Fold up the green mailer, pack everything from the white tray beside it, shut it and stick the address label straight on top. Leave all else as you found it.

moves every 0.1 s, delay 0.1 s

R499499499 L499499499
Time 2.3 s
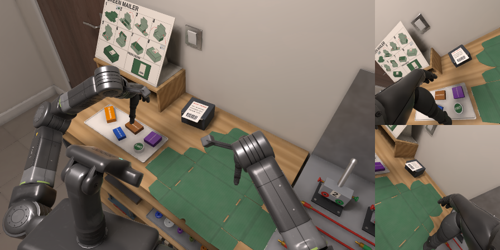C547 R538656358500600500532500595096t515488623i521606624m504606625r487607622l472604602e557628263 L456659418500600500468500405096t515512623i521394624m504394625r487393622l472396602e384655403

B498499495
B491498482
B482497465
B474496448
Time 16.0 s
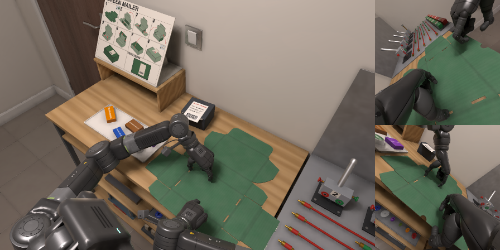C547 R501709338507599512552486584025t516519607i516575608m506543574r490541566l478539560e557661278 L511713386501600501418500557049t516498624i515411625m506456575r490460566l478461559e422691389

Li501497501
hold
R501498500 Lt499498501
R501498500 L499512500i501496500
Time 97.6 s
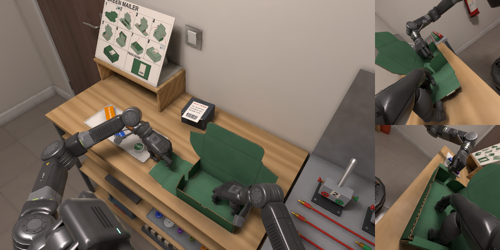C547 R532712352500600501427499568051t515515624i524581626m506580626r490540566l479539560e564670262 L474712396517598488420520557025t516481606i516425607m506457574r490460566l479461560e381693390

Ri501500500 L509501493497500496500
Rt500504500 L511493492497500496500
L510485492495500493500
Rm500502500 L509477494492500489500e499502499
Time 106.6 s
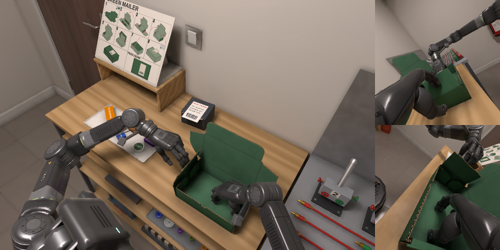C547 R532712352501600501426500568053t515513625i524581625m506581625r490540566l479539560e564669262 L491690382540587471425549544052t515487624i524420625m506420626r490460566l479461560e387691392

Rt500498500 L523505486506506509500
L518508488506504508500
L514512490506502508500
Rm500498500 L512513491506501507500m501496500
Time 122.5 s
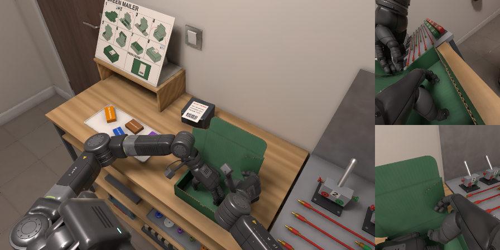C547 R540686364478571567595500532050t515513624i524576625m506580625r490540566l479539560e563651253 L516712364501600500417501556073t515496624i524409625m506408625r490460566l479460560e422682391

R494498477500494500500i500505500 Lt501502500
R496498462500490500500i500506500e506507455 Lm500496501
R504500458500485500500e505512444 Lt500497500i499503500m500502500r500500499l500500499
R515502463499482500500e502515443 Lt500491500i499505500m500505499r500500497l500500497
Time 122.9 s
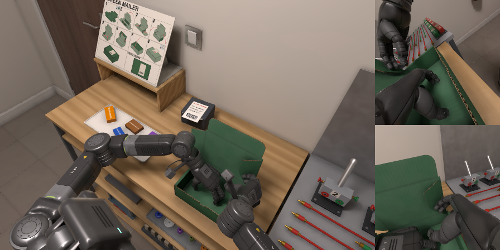C547 R539685358474571566593500538052t515513624i524580625m506580625r490540566l479539560e564653246 L516712364501600500417501556072t515496625i524409625m506408625r490460566l479460560e423682390

R525502470499481500500e499516448 Lt500489500i499505500m500506499
R529500475498483499500i500499500 Lt500491500i500502500m500505500r500500497
R528498477494486496500i500498500 Lt500493500i500501501m500502501r500500497l501499498
R525498476490488494500 L498511500500500501500t500495500m500499501l501499498
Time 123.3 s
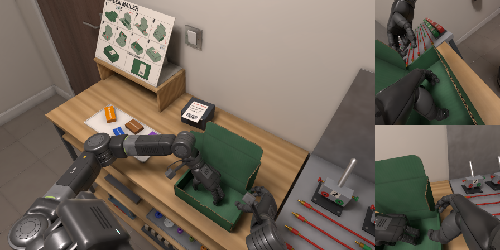C547 R547686345460571557582500557053t515513624i524583625m506580625r490540566l479539560e564658227 L516713364500600500417500556070t515496625i523411625m506413624r490460563l478460557e423681390

R524498477489488493500 Lt500497500i500500501r500499498l500499498
R525498476489489492500 Lm500498500
R525499476488489492500 Lt500499501r500499501l500501501
R520499481490491493500 Lt500499500
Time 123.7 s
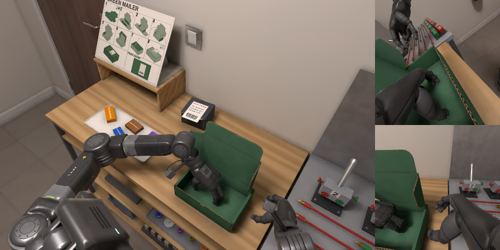C547 R556686336458581541572502569052t515513624i524581625m506580625r490540566l479539560e563659220 L516712364501600500417501556069t515496624i523411626m506413625r490460560l478459554e422681390

R510499490 Li500499499r500500502l501501502
Li500498500m500499501r500500502l501500502
R499499500 Lr500500502
Lt501499500
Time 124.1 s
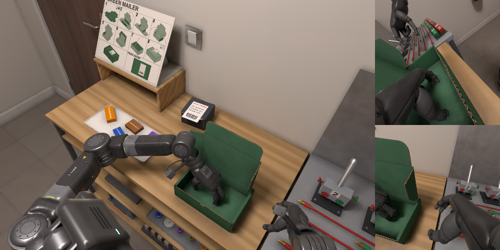C547 R562686330460586531567504574052t515513624i524581625m506580625r490540566l479539560e562659219 L516713364501600500417501556071t515497624i523412625m506411625r490459563l479460557e422681390

Lr500500501l500500501
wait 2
L498510500r500500501
L498507500
L498491500
L498473500
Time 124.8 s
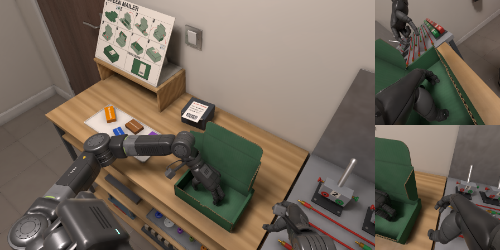C547 R562686330461587531567504574052t515513624i524581625m506580625r490540566l479539560e562659219 L516712364501600500418501557071t515497624i523412626m506411625r490459565l479460558e422681390

L499454500t500501500m500499500r500500501l500500501
L496446500
L485452508500497500500
L474463518500493500500l500501501
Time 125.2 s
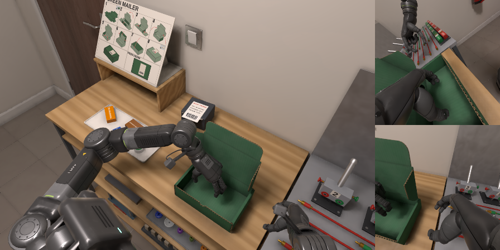C547 R562686330461587531567504574052t515513624i524581625m506580625r490540566l479539560e562659219 L515697364499600500417499556073t515497624i523410626m506409625r490459566l479460559e424675390

L461476530500489500500
L453485535500487500500e452495511
Re499498501 L449491537500486500500e446498509
L449493537500486500500e447500506
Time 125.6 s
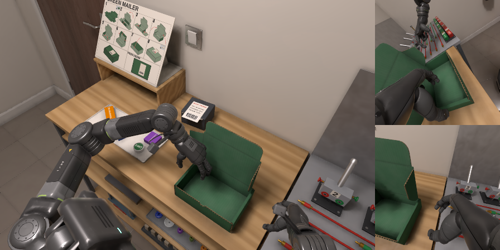C547 R562686330461587531567504574052t515513624i524581625m506580625r490540566l479539560e562659219 L501688375500600500410500544073t515497624i523410626m506409625r490459566l478461560e412670393

L450493538500486500500e449501502
L451495540499486500500e453502499
L452496541499487500500e455502496
L453499542500488500500e459503494
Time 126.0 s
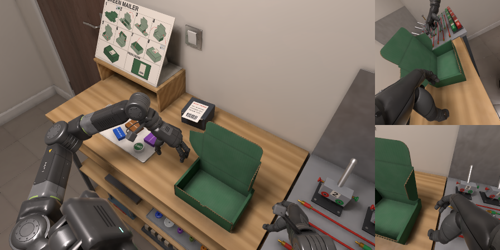C547 R562686330461587531567504574052t515513624i524581625m506580625r490540566l479539560e562659219 L482686390500600500404500527073t515497624i523410626m506409625r490459566l478461560e392670394

L454501544500489501500e463504493
L456503545500489501500e467504492
L457504546500490500500e471504492
L457505546500490500500e474503492
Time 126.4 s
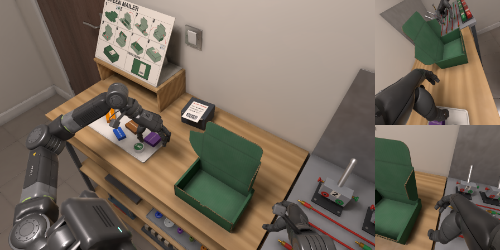C547 R562686330461587531567504574052t515513624i524581625m506580625r490540566l479539560e562659219 L465687407500600500401500512073t515497624i523410626m506409625r490459566l478461560e377672391

L457505546500490500500
L457506546500490501500
L458505546501490500500
L458505546501490500500
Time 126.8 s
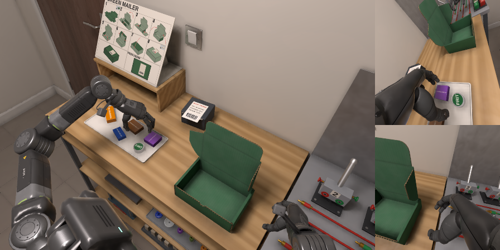C547 R562686330461587531567504574052t515513624i524581625m506580625r490540566l479539560e562659219 L449689424500600499400500499073t515497624i523410626m506409625r490459566l478461560e368673388

L458505546501490500500
L458504546500490501500e497497498
L459505545500490501500
L459504546501490501500
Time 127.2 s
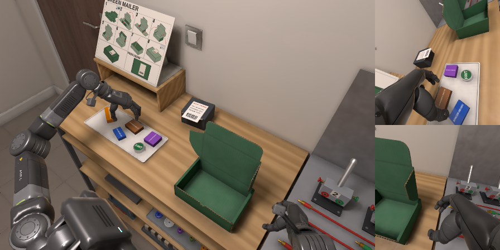C547 R562686330461587531567504574052t515513624i524581625m506580625r490540566l479539560e562659219 L433691442500600499401500486073t515497624i523410626m506409625r490459566l478461560e364673387

L459505546501491500500
L459505545501491500500
L461508543500491500500
L466512537501491501500
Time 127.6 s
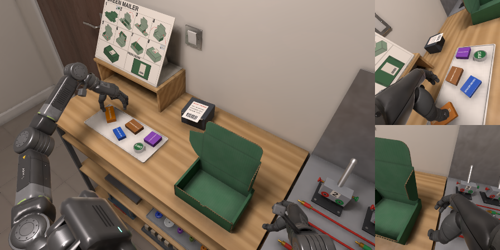C547 R562686331461587531567504574052t515513624i524581625m506580625r490540566l479539560e562659219 L417693460501600499403501474073t515497624i523410626m506409625r490459566l478461560e368672388

L477521526501494501500
L487527514501497501500
L495521505
hold
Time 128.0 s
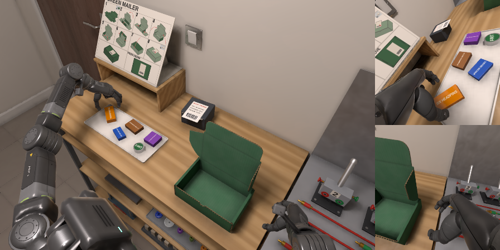C547 R562686331461587531567504574052t515513624i524581625m506580625r490540566l479539560e562659219 L409702469500600499406500467073t515497624i523410626m506409625r490459566l478461560e374671391

hold
L501498498
hold
hold
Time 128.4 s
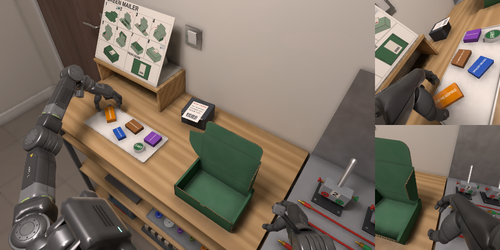C547 R562686330461587531567504574052t515513624i524581625m506580625r490540566l479539560e562659219 L408703469500600500406500467073t515497624i523410626m506409625r490459566l478461560e374672391

L501507497500501500500t500492501i500503500m500506500
L501515495500503500500t500487501i500509500m500511500
L501520495t500489500i500510499m500511500
L500517497t500497500i500508500m500505500e494506498
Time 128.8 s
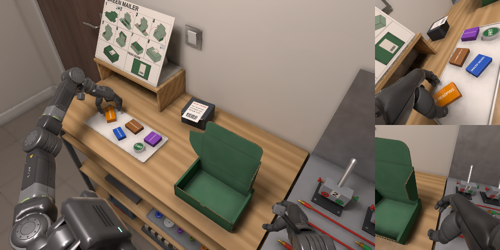C547 R562686330461587531567504574052t515513624i524581625m506580625r490540566l479539560e562659219 L409707468500600500405500469057t515489625i523416626m506417625r490459566l478461560e373674390

L500510499t500498500m500503500
L500504499t500495499i500503500m500504499l501500499
Lt500499500i500501500m500501500
Lt500496500i500503500m500503500
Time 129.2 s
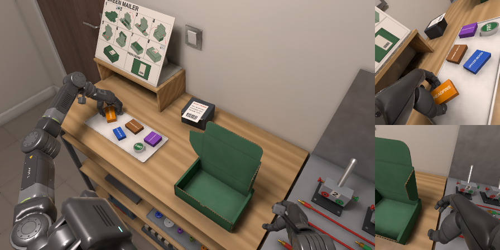C547 R562686331461587531567504574052t515513624i524581625m506580625r490540566l479539560e562659219 L409711468500600500405500470046t515484624i523422626m506422625r490459566l479461559e371676390

Lt500501500i501499500m500499500
Lt500501500m500499500l500500501
L499498498
L499497498
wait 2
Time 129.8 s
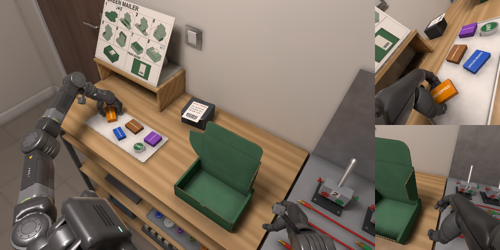C547 R562686331461587531567504574052t515513624i524581625m506580625r490540566l479539560e562659219 L409711468500600500405500470048t515485624i524421626m506422625r490459566l479461560e371676390

hold
Lt500497500i500503500m500503500
Lt500495500i500506500m500505500
Lt500495500
Lt500495500i500506500m500505500
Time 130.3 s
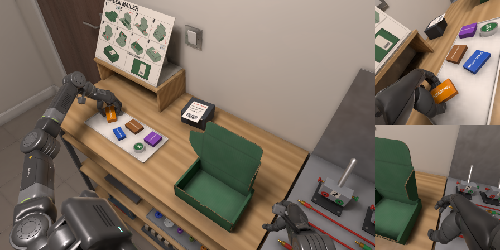C547 R562686330461587531567504574052t515513624i524581625m506580625r490540566l479539560e562659219 L408711468500600500405500470041t515482624i524425626m506425625r490459566l479461560e371676390

Lt500501500i500501500m500505500
Lt500499500i499502500m501500500
Lt501490498i499505499m500503499r500500499l500499498
Lt501480496i499509498m500506498r500500497l500500497
L500496498t502475494i499512497m499510497l501500497
L501484497t502477494r500500497l501500497
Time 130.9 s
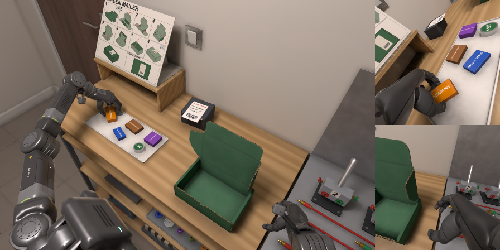C547 R562686331461587531567504574052t515513624i524581625m506580625r490540566l479539560e562659219 L408711468500600500405500470038t515480624i524427626m506427625r490459565l479461558e371676390

L503470495500501500500t502477494i499513497m500512496r500500497
L513464485501503500500l500500498
L524468473500506500500r499500497l500500498
L533478461500508500500
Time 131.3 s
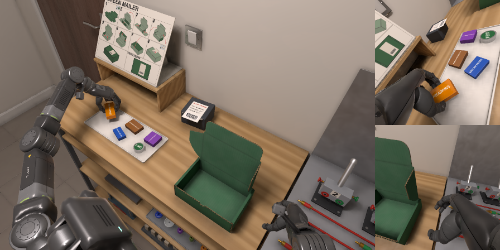C547 R562686331461587531567504574052t515513624i524581625m506580625r490540566l479539560e562659219 L410703466500600500404500471036t515479624i524428625m507428625r491459561l479461555e371673390

L538485457500509500500r500499497l500499498
L540490454500510500500
L541490454500510499500e491499496
L541490453499510499500t503477494m499511497r500499498l500499498e496499498
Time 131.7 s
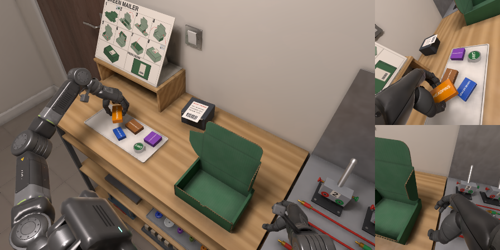C547 R562686330461587531567504574052t515513624i524581625m506580625r490540566l479539560e562659219 L424696452499600501402500482036t515479624i525428625m507428625r490459558l479460553e365674387

L541489453499510500500e500499499
L541490453499510500500
L541490454500510500500r499499499l500499500
L541490454500510499500
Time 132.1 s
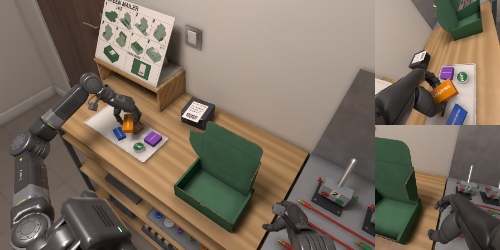C547 R562686330461587531567504574052t515513624i524581625m506580625r490540566l479539560e562659219 L439693434499600500400499495036t515479624i525428625m507428625r490458556l478459551e364674387

L541490453500510499500
L540490454499510500500
L540489454499510500500e523495508
L541490455499510500500
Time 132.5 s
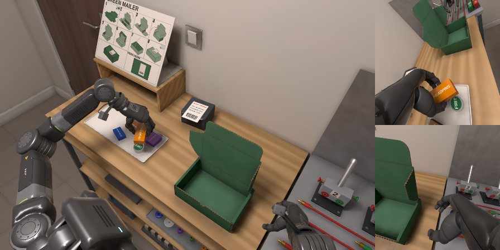C547 R562686330461587531567504574052t515513624i524581625m506580625r490540566l479539560e562659219 L455690417500600501400500508036t515479624i525428625m507428625r490457556l478458551e370674389

L541491455500510500500
L543493456500511500500
L544493457500512499500
L546496460500512499500e543495506
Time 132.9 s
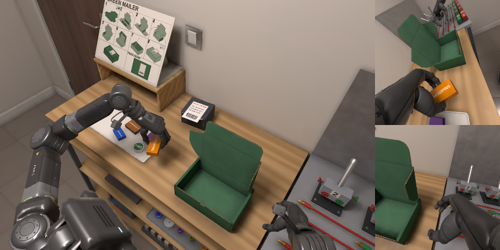C547 R562686330461587531567504574052t515513624i524581625m506580625r490540566l479539560e562659219 L471687401499600500402499521036t515479624i525428625m507428625r490457556l478458551e381672392

L547498462500513499500e546494504
L549500464500514500500e551495501
L550502465500515500500e555498498
L551503467500515500500e556499495
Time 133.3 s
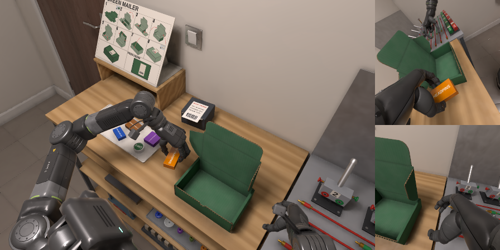C547 R562686330461587531567504574052t515513624i524581625m506580625r490540566l479539560e562659219 L489686386500600500407500538036t515479624i525428625m507428625r490457556l478458551e399670394

L549506469500515499500e555500492
L545511472500514499500e549504490
L536518477500511499500e538508490
L521529485500507499500e521515494
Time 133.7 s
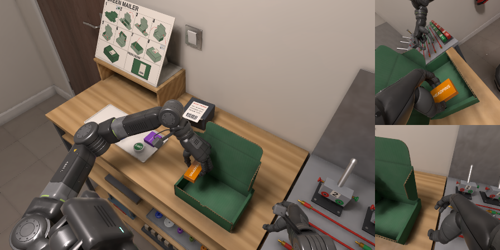C547 R562686330460587531567504574052t515513624i524581625m506580625r490540566l479539560e562659219 L509688374500600500417500555036t515479624i525428625m507428625r490457556l478458551e419670392

L508535494
L499539500
L498537501
L498530500
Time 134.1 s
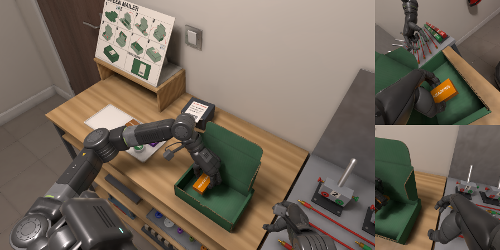C547 R562686330461587531567504574052t515513624i524581625m506580625r490540566l479539560e562659219 L514701371500600500420500560036t515479624i525428625m507428625r490457556l478458551e424676390

L499521499
L499511499
hold
hold
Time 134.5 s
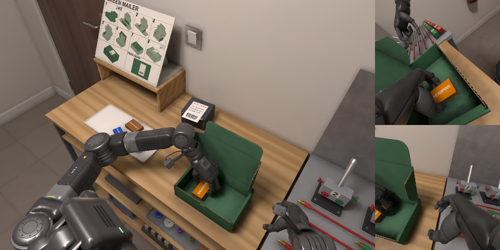C547 R562686330461587531567504574052t515513624i524581625m506580625r490540566l479539560e562659219 L514711371500600500420500560036t515479624i525428625m507428625r490457556l478458551e422682391

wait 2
L498499501
hold
L497499501
hold
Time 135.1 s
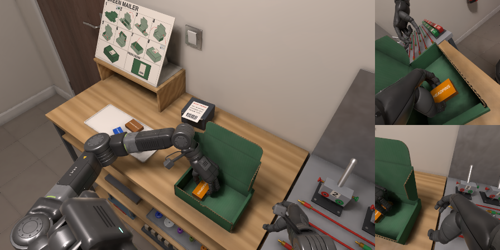C547 R562686330461587531567504574052t515513624i524581625m506580625r490540566l479539560e562659219 L514711371500600500420500560036t515479624i525428625m507428625r490457556l478458551e422682391

L498498500
L499498500
hold
Lt501488498i499506499m499506498
Lt501500500i500501500m500501500
Lt500501500i500499500m500499500
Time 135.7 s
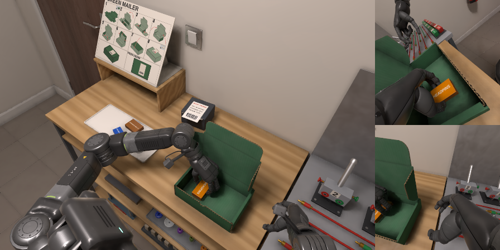C547 R562686330461587531567504574052t515513624i524581625m506580625r490540566l479539560e562659219 L514711371500600500420500560036t515479624i524428625m506428625r490457556l478458551e422682391

Lt500501500i500498500m500498500
Lt500501500i500498500m500497500
Lt500502500i500497500m500497500
Lt500507500i500492500m500492500r500500503l501502502
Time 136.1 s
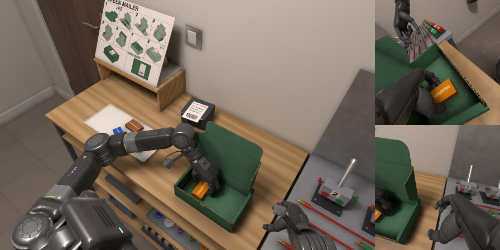C547 R562686330461587531567504574052t515513624i524581625m506580625r490540566l479539560e562659219 L514711371500600500420500560041t516482625i524425626m506426625r490457556l478458551e422682391

Lt499512500i500487500m500488500r500501504l500501502
Lt499516500i499484500m500484500r500502507l501502506
Lt500514500i499487500m500486500l500500504
Lr500499503l500501502
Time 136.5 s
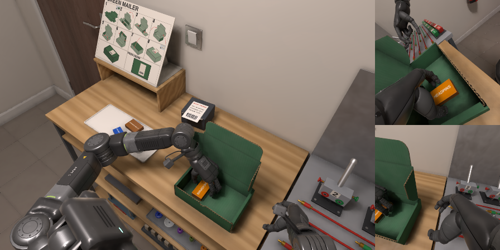C547 R562686330461587531567504574052t515513624i524581625m506580625r490540566l479539560e562659219 L514711371500600500420500560066t515493625i524412626m506413626r490459560l478460554e422682391

Lr500500502l500500502
Lr500500502
L499498500r500501503
L499489500r500501501l501500501
